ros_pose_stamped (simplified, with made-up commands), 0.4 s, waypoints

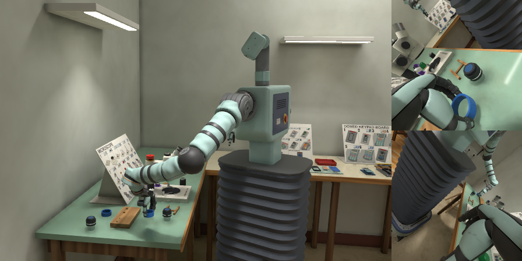R 305 -356 221, 0 0 -100, -17 99 0, 59, tips 12 -10 103, 12 88 104, 5 37 62. L 335 385 50, 0 -1 -100, -17 98 -1, 38, tips 13 -12 105, 20 -62 105, 5 -62 105. Base. Camera -495 1409 631, 50 -85 -17, -86 -51 2
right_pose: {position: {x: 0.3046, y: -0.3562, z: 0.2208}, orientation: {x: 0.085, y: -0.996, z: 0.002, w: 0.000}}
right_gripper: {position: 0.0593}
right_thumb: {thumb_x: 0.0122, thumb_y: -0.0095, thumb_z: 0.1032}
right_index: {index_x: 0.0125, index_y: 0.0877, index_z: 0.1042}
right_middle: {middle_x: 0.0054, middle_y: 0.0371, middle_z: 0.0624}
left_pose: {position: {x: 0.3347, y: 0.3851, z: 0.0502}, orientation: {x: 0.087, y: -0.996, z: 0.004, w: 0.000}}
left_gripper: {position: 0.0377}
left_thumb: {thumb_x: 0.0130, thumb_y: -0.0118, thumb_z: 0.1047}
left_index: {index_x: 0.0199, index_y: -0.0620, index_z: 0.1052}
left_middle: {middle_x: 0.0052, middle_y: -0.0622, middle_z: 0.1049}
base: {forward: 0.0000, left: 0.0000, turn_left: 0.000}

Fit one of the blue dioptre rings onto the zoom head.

right_pose: {position: {x: 0.3045, y: -0.3561, z: 0.2210}, orientation: {x: 0.085, y: -0.996, z: 0.002, w: 0.000}}
right_gripper: {position: 0.0594}
right_thumb: {thumb_x: 0.0123, thumb_y: -0.0096, thumb_z: 0.1032}
right_index: {index_x: 0.0124, index_y: 0.0885, index_z: 0.1038}
right_middle: {middle_x: 0.0055, middle_y: 0.0378, middle_z: 0.0632}
left_pose: {position: {x: 0.3363, y: 0.3650, z: 0.1103}, orientation: {x: 0.029, y: -0.999, z: -0.011, w: -0.028}}
left_gripper: {position: 0.0227}
left_thumb: {thumb_x: 0.0138, thumb_y: -0.0231, thumb_z: 0.1035}
left_index: {index_x: 0.0192, index_y: -0.0551, index_z: 0.1038}
left_middle: {middle_x: 0.0052, middle_y: -0.0569, middle_z: 0.1032}
